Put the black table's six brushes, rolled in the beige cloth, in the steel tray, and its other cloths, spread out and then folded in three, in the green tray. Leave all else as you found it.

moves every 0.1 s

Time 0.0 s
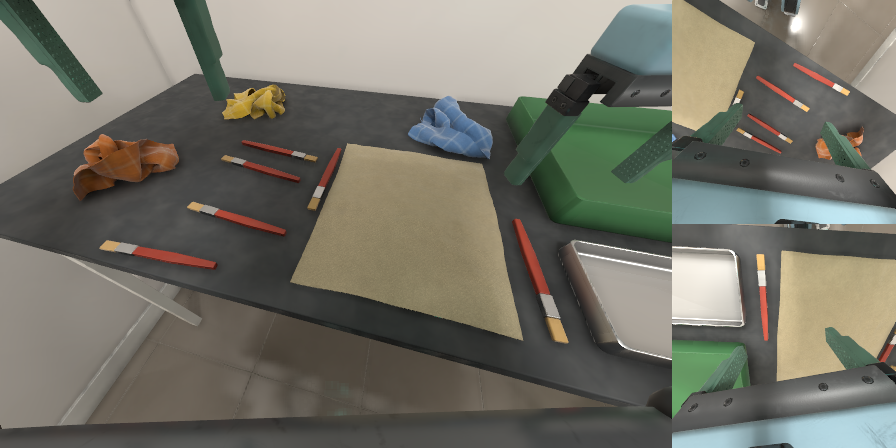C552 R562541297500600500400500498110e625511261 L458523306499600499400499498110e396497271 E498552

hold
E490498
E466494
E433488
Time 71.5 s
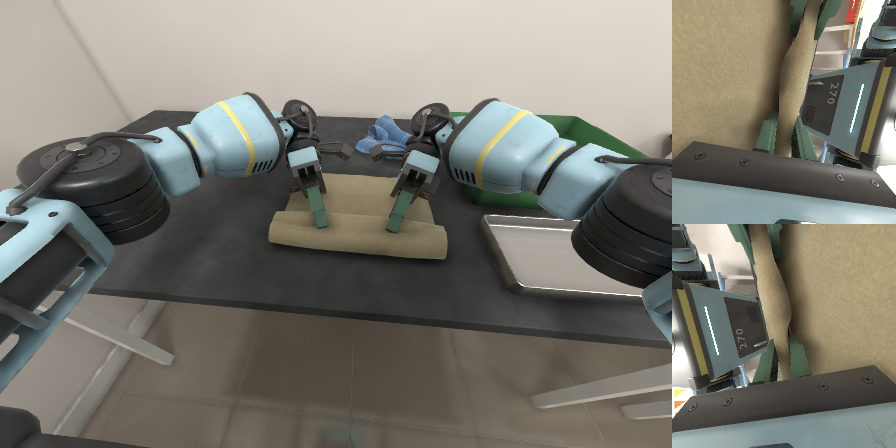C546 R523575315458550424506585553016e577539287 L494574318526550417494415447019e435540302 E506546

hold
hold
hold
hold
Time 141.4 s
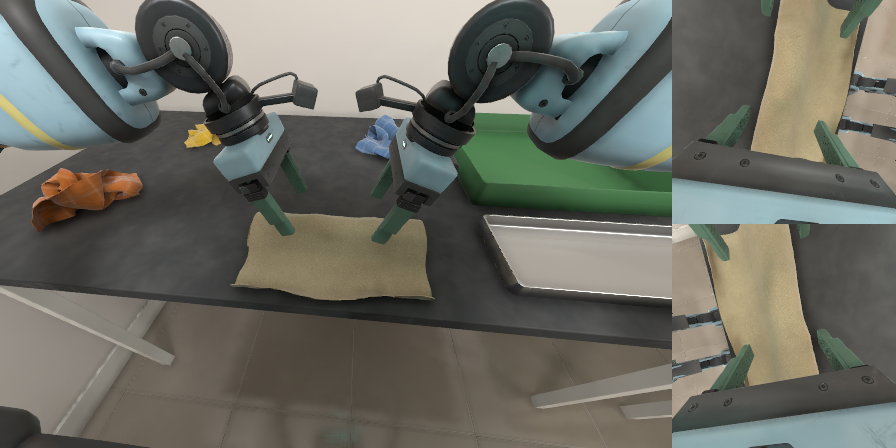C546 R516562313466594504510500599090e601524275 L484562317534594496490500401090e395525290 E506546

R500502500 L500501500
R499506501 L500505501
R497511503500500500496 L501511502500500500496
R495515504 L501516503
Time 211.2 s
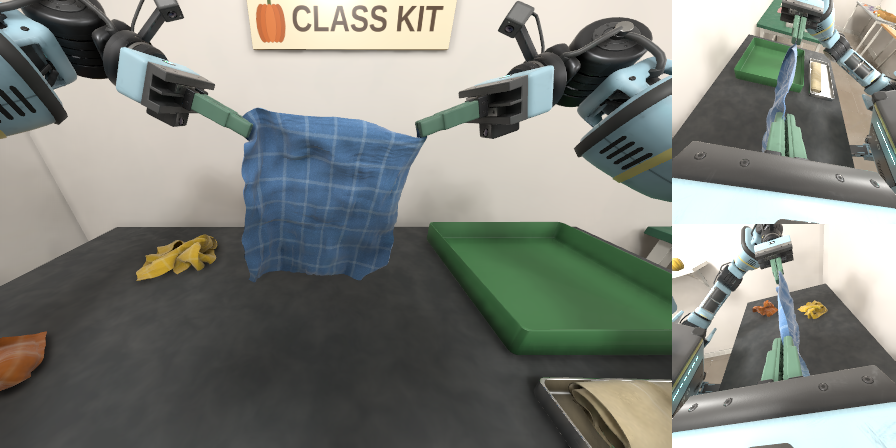C526 R528506336406534500500501600002e604532279 L470506336587550500500500400002e395512272 E500526

Re511479487
R500499500e512471484 Le500500500
R500499500501501500500e514466481
Re511471483
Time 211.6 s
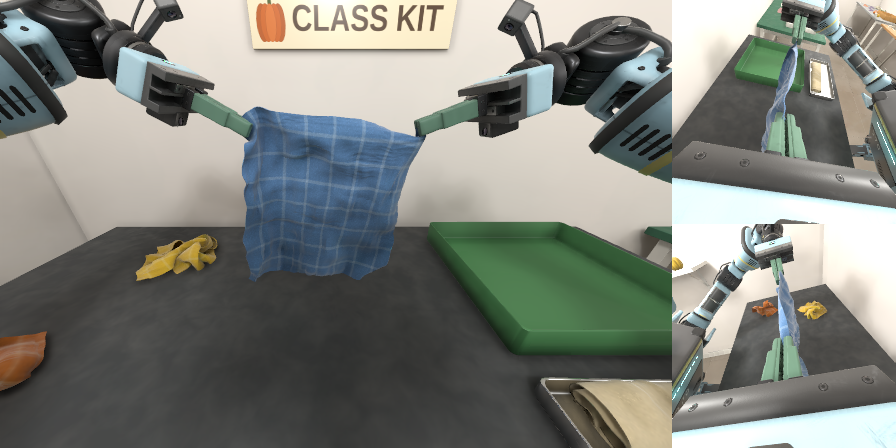C526 R528506336406534500500500600002e607525275 L469506336587550500500500400002e395512272 E500526

Re505482489
Re501484493
Re500482492
R501499499e500483492
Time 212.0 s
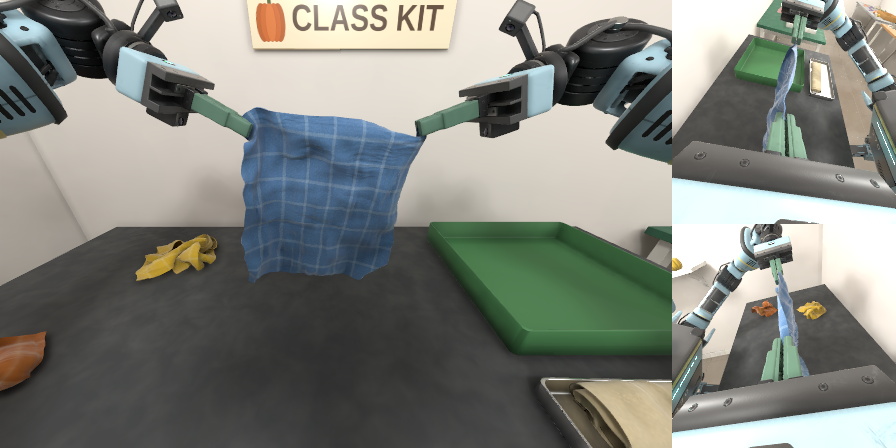C526 R528506336406534500500500600002e608517270 L470506336587550500500500400002e395512272 E500526

R501499500500500500500e499485492
Re497485493
R500500500
hold
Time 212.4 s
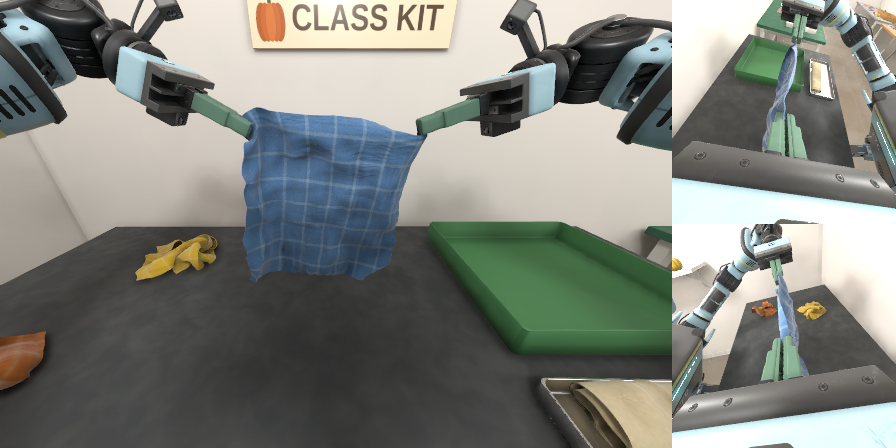C526 R528506336406534500500500600002e608511268 L470506336587550500500500400002e395512272 E500526

hold
hold
hold
R501501508503500499500 L499501508503500500500
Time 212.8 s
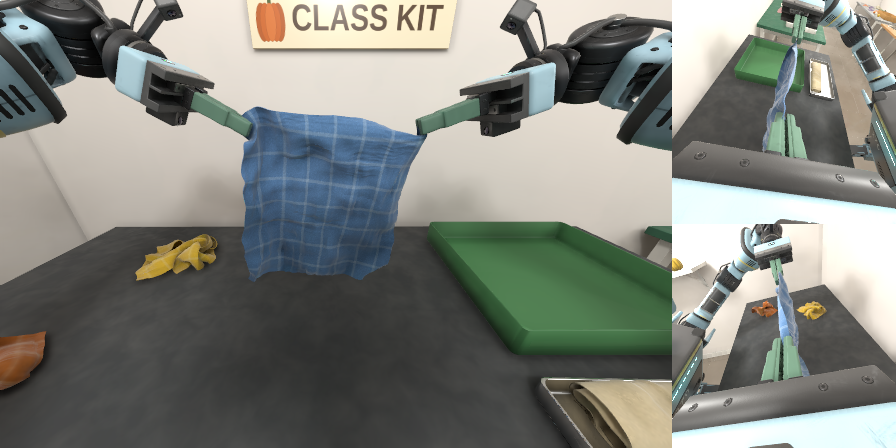C526 R528506336406534501500500600002e608511268 L469505336587550500500501400002e395512272 E500526

R501503517506500497500e490505511 L498503517506500500500e509507509
R502507528510501495500e482508518 L497506529510500500500
R503510538513502494500e475507519 L496508538513499500500
R504511541516502493500 L497510541515499500500
